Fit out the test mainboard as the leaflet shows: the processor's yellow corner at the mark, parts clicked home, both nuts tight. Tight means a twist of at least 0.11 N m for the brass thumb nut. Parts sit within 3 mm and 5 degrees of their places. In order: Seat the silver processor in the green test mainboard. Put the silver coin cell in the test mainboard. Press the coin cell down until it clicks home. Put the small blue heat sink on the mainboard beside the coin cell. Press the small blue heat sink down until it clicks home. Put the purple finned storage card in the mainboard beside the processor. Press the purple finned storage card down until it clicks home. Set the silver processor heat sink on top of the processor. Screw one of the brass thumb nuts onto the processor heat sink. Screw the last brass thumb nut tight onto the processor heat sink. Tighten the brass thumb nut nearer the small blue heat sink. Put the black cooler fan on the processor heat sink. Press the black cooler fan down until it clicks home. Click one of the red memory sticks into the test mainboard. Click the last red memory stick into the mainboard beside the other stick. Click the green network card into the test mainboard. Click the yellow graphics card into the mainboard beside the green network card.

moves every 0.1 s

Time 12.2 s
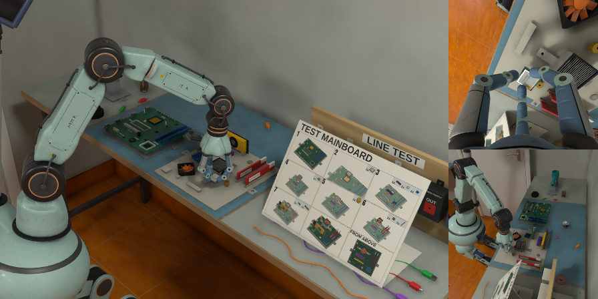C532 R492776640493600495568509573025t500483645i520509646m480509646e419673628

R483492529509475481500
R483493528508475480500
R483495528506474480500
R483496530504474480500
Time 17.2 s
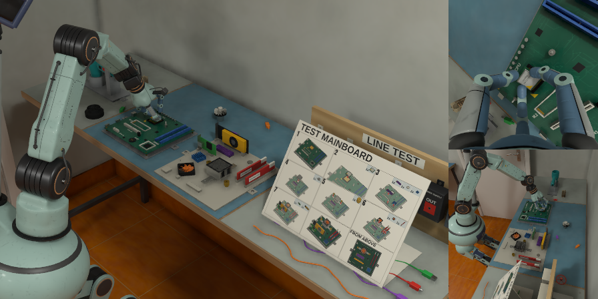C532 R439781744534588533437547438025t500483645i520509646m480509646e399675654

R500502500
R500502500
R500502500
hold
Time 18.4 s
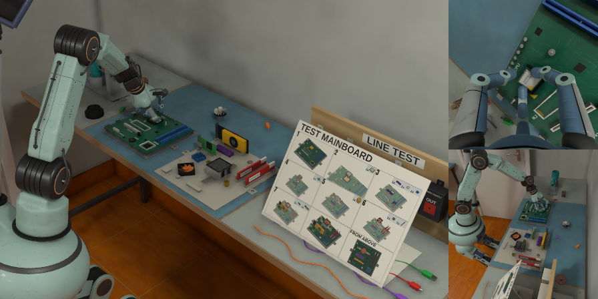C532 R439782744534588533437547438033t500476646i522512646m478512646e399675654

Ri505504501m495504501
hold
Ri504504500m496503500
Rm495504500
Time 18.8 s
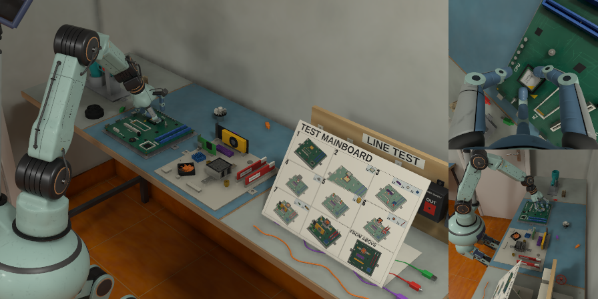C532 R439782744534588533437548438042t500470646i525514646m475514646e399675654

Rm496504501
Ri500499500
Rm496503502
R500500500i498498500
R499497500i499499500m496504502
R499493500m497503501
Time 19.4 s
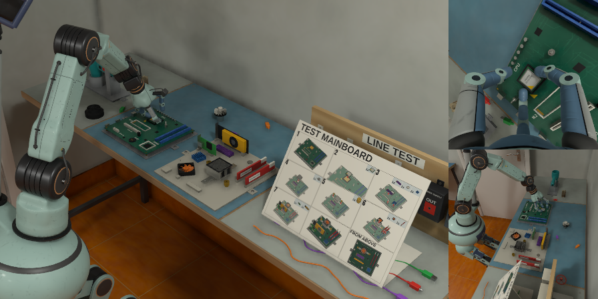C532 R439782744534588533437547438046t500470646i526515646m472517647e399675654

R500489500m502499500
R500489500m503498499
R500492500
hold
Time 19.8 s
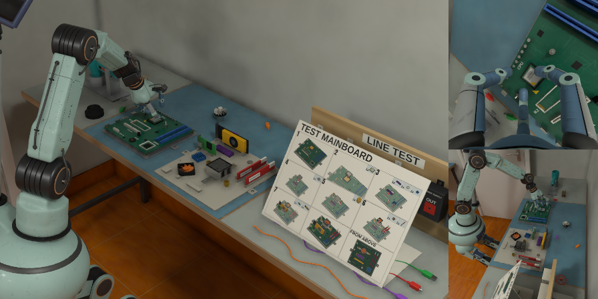C532 R439777744534588533437547438045t500470646i526515646m473516647e398673652

R501498501m501499500
hold
R500500500
hold
R500499499500501500500t500504500i496498500m504497500
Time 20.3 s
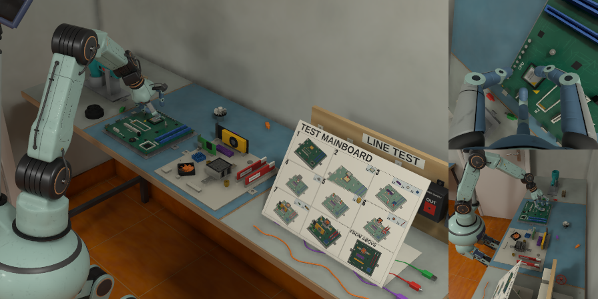C532 R439777744534588533437547438044t500470646i526515646m474515647e398673652

R506494495501504502500
R513488490502509505500t500504500i496498500m504497500
R523485482505515510500t500504500i496498500m503498500
R532484474509521513500t500503499i496498499m504498498
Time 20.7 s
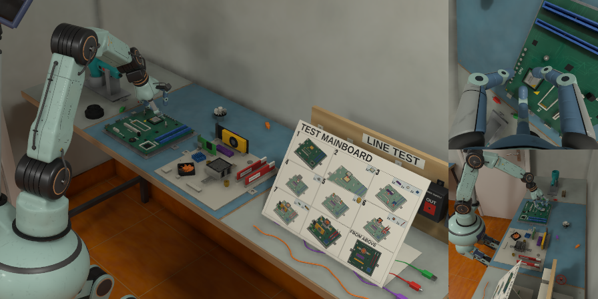C532 R444773740531589532426544449034t500475646i522513646m478512647e399672648

R538485470512525513500t500502500i498499500m502499500
R538487469513526512500t500502500i497498499m504498499
R539488469513527509500t500500501i500500501m500500501
R539489469512527507500t500502499i497498499m503498499
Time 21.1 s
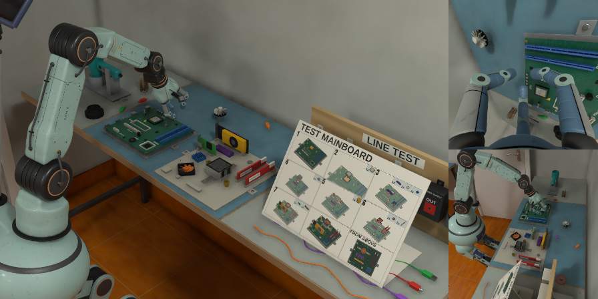C532 R461767726529588538407535490028t500477646i519511646m482510646e400668639

R539491469510528507500t500500501i501501501m498501501
R539492468508528507500
R539493469507528507500t500499501
R539494469507529507500i501500500m499501500
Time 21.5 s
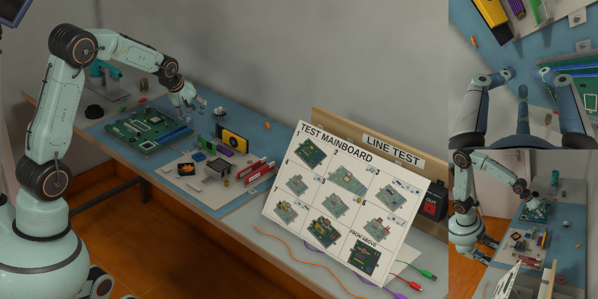C532 R478763713535586536409524533029t500477647i520512647m480511647e401667635

R540495469508529507500
R540496469508528507500
R539498470505528510500
R538499472501527514500
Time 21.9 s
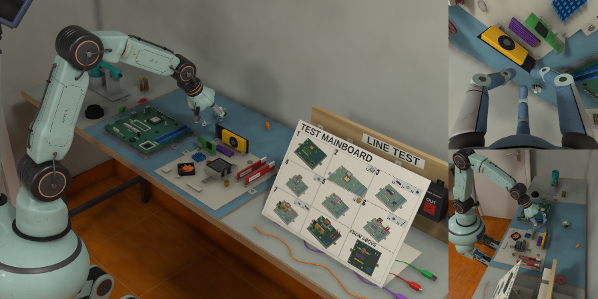C532 R495761699538588529429507570030t500477647i520511646m480512647e406669635

R536501474498525517500
R534503476496524519500
R532505478494523519500
R531507478493522519500
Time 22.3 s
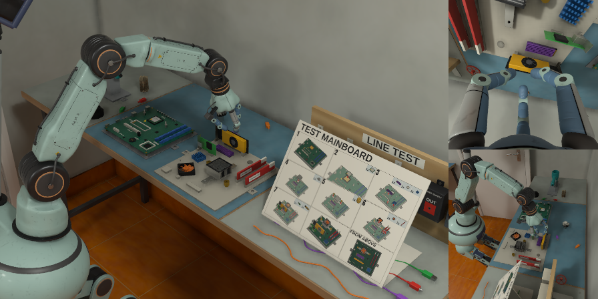C532 R510763688521597514459496591030t500477647i520511646m480512647e422678639

R530512479493522517500
R529518480493521514500
R523523484495516509500
R515526489497511505500
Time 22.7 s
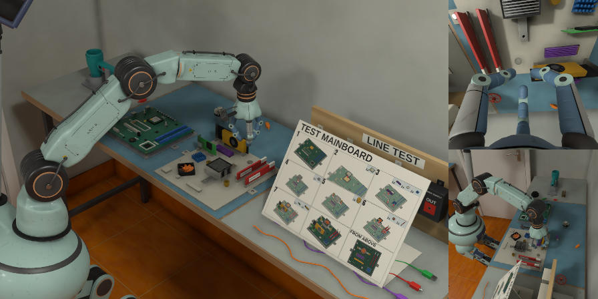C532 R521770679502600501488499599030t500477647i520511646m480512647e440696643

R507521494499506502500
R503515498
R501508500500500499500
R500504501
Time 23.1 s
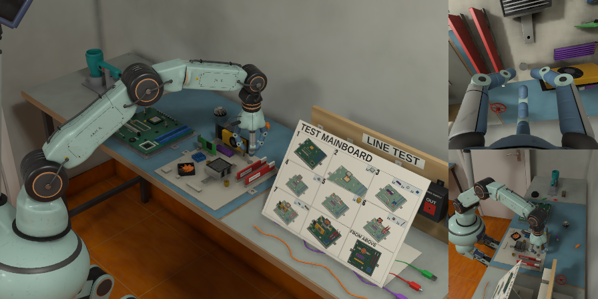C532 R523777677500600500493500600030t500477647i520511646m480512647e443700643

hold
hold
hold
R499508499
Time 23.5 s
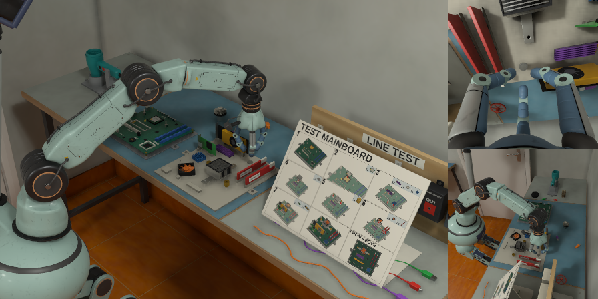C532 R523778677500600500493500600030t500477647i520511646m480512647e443700643

R498515499
R499519500
R500518500
R499514500
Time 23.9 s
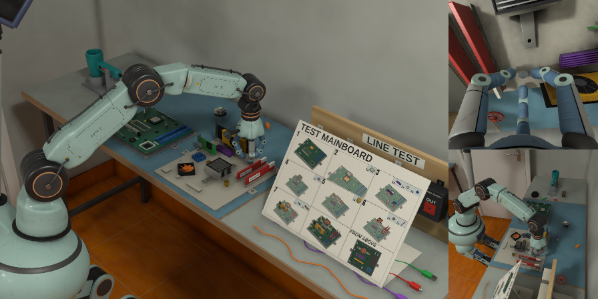C532 R522786677500600500493500600030t500477647i520511646m480512647e444701643

R499508500
R500504500
hold
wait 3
R500501500
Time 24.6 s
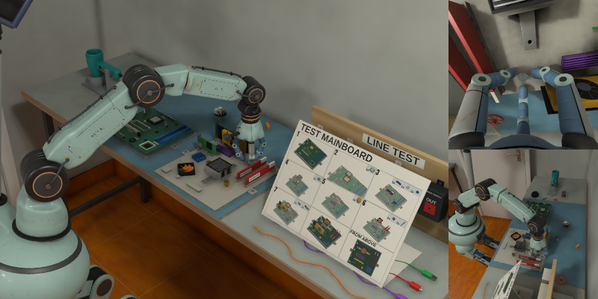C532 R522787677500600500493500600030t500477647i520511646m480512647e444701644

hold
R500502500
hold
R500500500
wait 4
Rt500499499
Rt500505499i496498500m504498500
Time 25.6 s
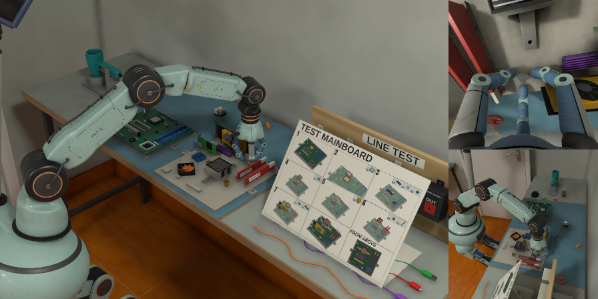C532 R522788677500600500493500600030t500477647i520511646m480512647e444701644

Rt500505500
Ri496498500m504498500
Rt500504500i496498500m504497500
Rt500505500i496498500m504497500
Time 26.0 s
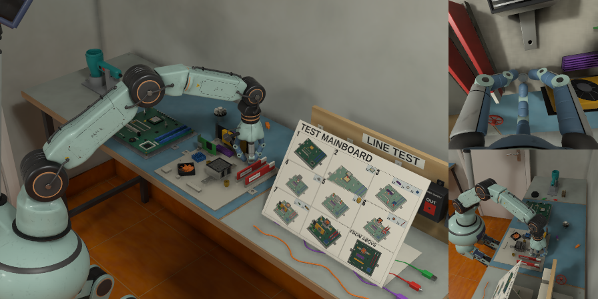C532 R522788677500600500493500600020t500482647i516509647m484509647e444701644

Rt500505500i496498500m504497500
Rt500505500i496498500m505498500
Rt500505500i496497500m505498500
Rt500499500i496497500m501500500
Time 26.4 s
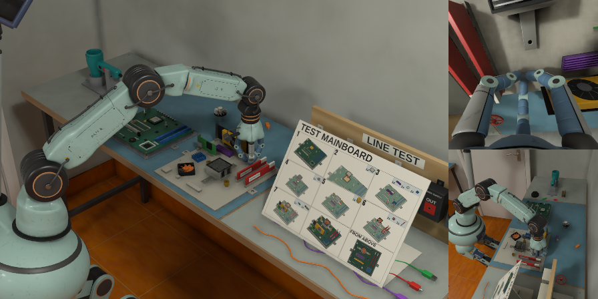C532 R522787677500600500493500600010t500488647i512507647m488507647e444701644

Rt500501499i498499499m503498498
Rt500504498i495497497m506496497
hold
hold
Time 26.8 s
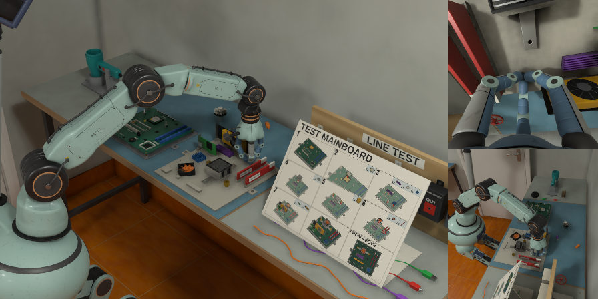C532 R522787677500600500493500600005t500489646i509505646m490506646e444701644

hold
R500488500
R498474500
R491461502500498499500
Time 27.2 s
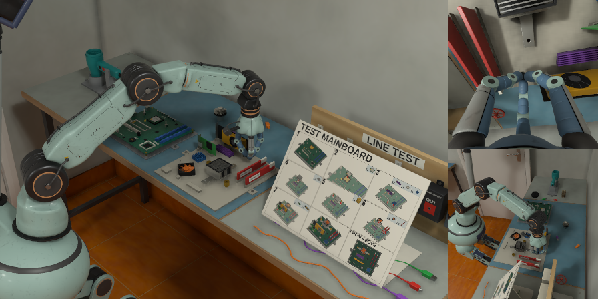C532 R522780677500600500493500600005t500489646i509505646m490505646e443700643

R483456505501495497500
R471467509504492492500
R460483511507489486500
R457494511509488482500
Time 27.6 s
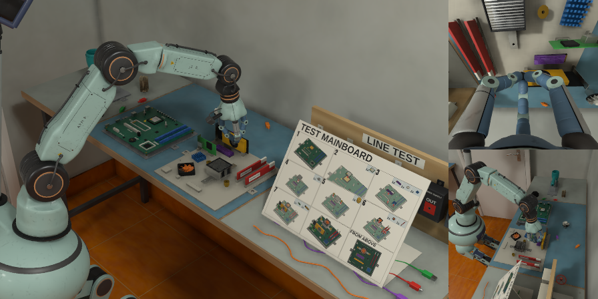C532 R511769681512599506482496598005t500489646i509505646m490505647e427682640

R458497511510488481500
R457500510509488482500
R455502511508488483500
R449503514505486488500
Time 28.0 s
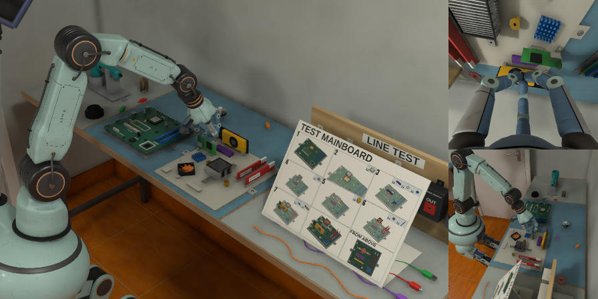C532 R493768687537590524462491592005t500489646i509505646m490505647e405667632

R446504516501485494500
R444505517498484498500
R443505517497483500500
R444505517497483501500
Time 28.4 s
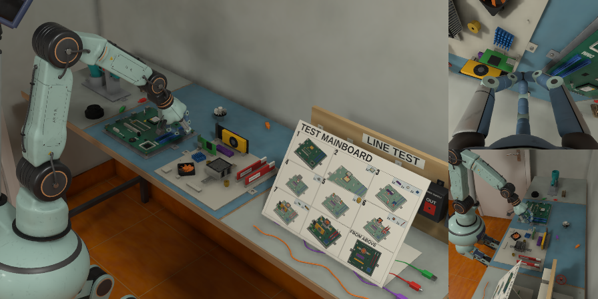C532 R466769695535588532439495579005t500489646i509505646m490505647e393663626

R445507518495484503500
R449508517491485507500
R454507516487486510500
R458507515484487512500
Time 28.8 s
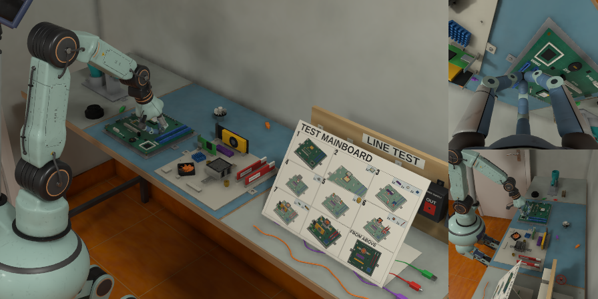C532 R444772702520595525423499564005t500489646i509505646m490505647e391662625

R461507515483488512500
R461508515483488512500
R463510514485489510500
R467512513489490507500
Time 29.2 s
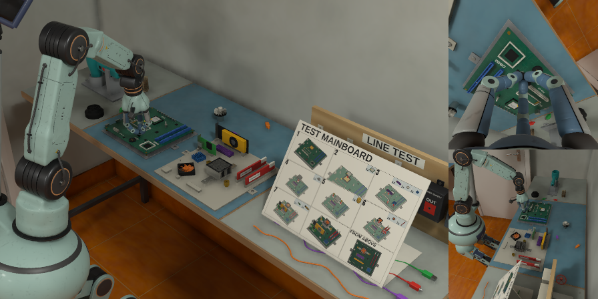C532 R427776707503600504414500550005t500489646i509505646m490505647e395665635

R473513510493491504500
R483512506
R493511502499498501500
R498508500
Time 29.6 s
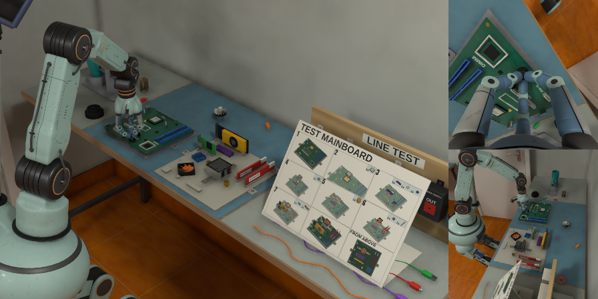C532 R421781709500600499410501544005t500489646i509505646m490505647e396668641

hold
hold
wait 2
R501501500501500500500
R502502500
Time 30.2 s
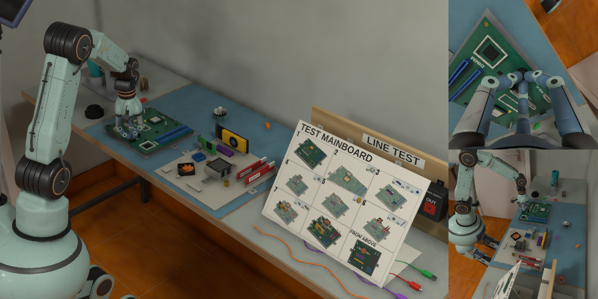C532 R421782709500600500410500544005t500489646i509505646m490505647e396668641

R502503500
R501503500
R500503500
R500502500
